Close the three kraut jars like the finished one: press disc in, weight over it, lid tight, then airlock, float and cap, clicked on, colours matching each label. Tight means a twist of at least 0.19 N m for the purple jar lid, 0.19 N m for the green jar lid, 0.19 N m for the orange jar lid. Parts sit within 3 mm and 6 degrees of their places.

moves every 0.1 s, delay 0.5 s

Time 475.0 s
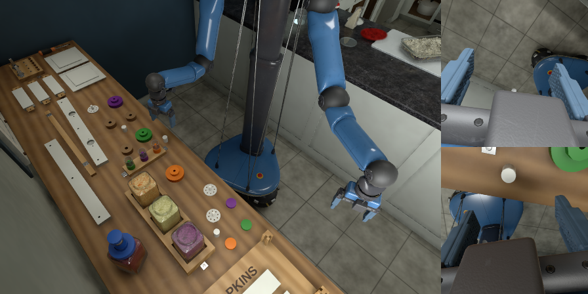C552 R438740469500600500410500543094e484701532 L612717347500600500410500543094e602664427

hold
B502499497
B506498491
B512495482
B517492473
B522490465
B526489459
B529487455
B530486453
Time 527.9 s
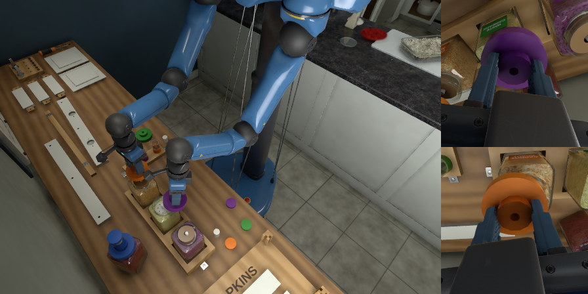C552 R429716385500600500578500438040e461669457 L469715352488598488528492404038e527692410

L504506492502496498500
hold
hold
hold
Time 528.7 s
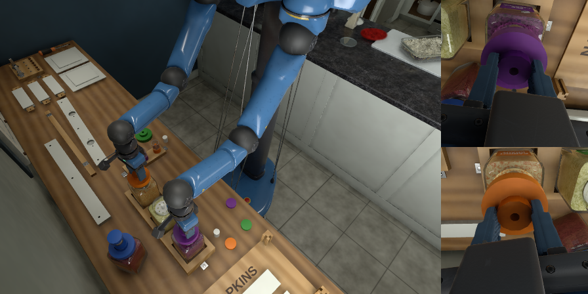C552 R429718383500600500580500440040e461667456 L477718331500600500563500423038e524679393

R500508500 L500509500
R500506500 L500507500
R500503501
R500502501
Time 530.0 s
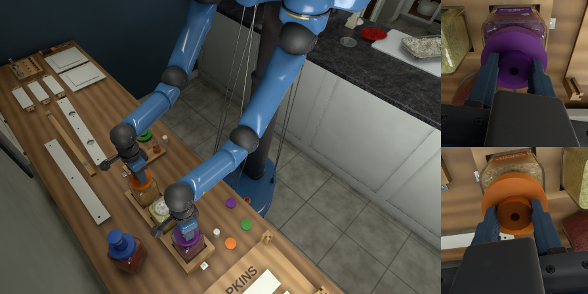C552 R430722383500600500555500416040e461668456 L477723332500600500533500406038e524680394

R500502501500555500500 L500502501500554500500
R500502500500555500500 L500502501500555500500
R500502500500554500500 L500503501500555500500
R500502500500554500500 L500503501500554500500
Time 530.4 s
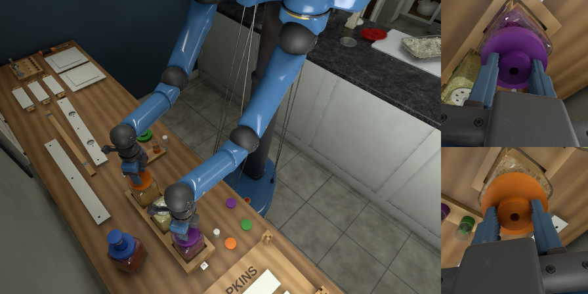C552 R430723383500600500487500401040e461668456 L477723332500600500463500407038e524680394

R500502500500555500500 L500503501500554500500
R500502500500555500500 L500502501500554500500
R500502500500554500500 L500502501500554500500
R500502500499554500500 L501502501500555500500
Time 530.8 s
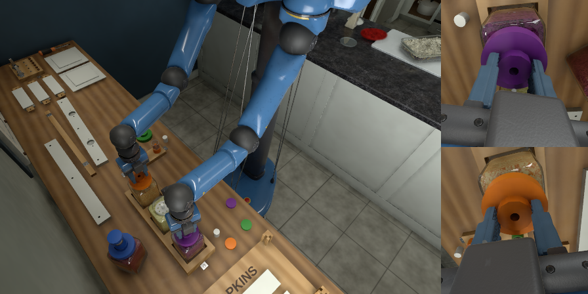C552 R430723383500600501418500443040e461668456 L477723331500600500407500464038e524680394

R500502500499554500500 L501502501500555500500
R500502500500554500500 L501502501500554500500
R500501500500555500500 L501502501500554500500
R500501500500555500500 L501502501500554500500
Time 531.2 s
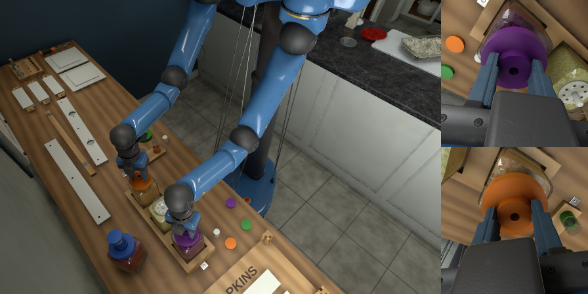C552 R430723383500600500402500522040e461667456 L477723331500600500410500544038e524680394

R500501500500554500500 L501502501500554500500
R500501500500554500500 L501501501500554500500
R500501500500554500500 L501501501500555500500
R500501500500554500500 L501501501500555500500
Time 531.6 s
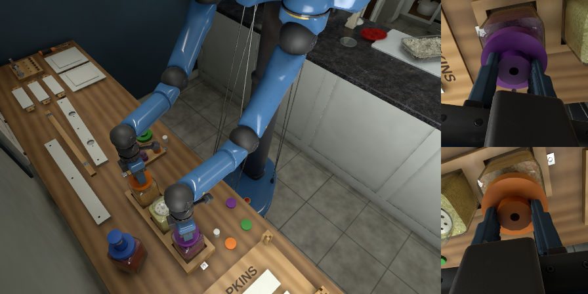C552 R430723383500600500449500586040e461668456 L477723332500600500472500596038e524680394

R500500501500554500500 L501501500500554500500
R500500501500553500500 L501501500500554500500
R500500500500554500500 L501501500500555500500
R500500500500554500500 L501501500500554500500
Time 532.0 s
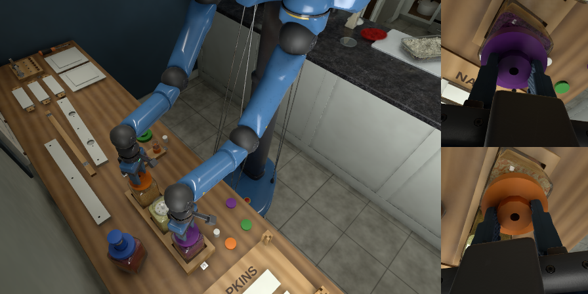C552 R430723383500600500530500595040e461668456 L477723332500600500551500586038e524681394

R500500501500550500500 L501501500500550500500
R500500501500531500500 L500501500500532500500
hold
hold
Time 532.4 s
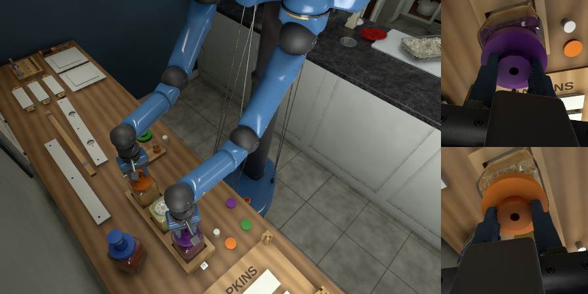C552 R430723383500600500590500543040e461668456 L477724332500600500598500520038e524681394

hold
R500500500500500500514 L500501500500501500516
hold
L500501500500500500500
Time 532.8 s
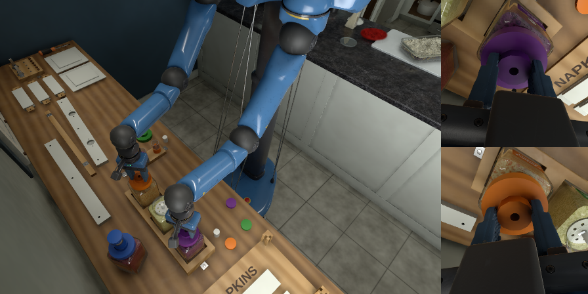C552 R430723383500600500599500486040e461668456 L477724332500600500593500463038e524681394

hold
hold
hold
R500499501500487500500 L501499500500488500500
R500499501500465500500 L501499501500465500500
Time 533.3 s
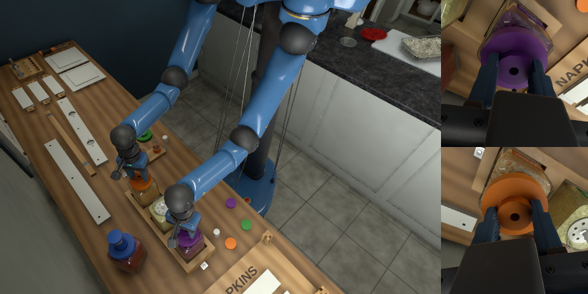C552 R430723383500600500599500486045e461668456 L477724332500600500593500462038e524680394

R500500500500451500500 L500499501500450500500
R501500500500446500500 L500500500500446500500
R501500500500445500500 L500500500500446500500
R500500500500446500500 L500499500500446500500
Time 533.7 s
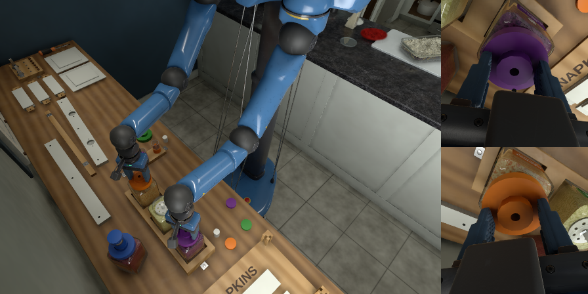C552 R429723383500600500600500494054e461668456 L477724332500600500595500470054e524681394

R500499500500446500500 L500499500500446500500
R500499501500446500500 L500500500500446500500
R500500501500445500500 L500500501500445500500
R500500500500445500500 L500500501500445500500
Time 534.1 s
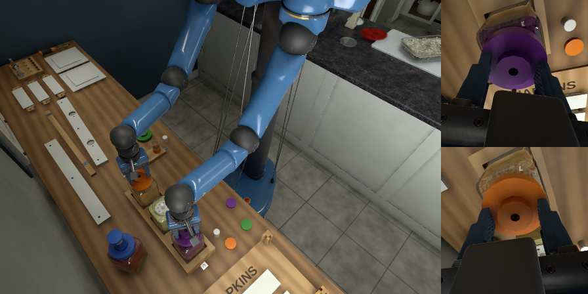C552 R430723383500600500581500559054e461668456 L477724332500600500593500538054e524681394

R500500500500446500500 L500500500500446500500
R500500500500446500500 L501500500500446500500
R500500501500445500500 L501499500500445500500
R501499501500446500500 L500499500501445500500
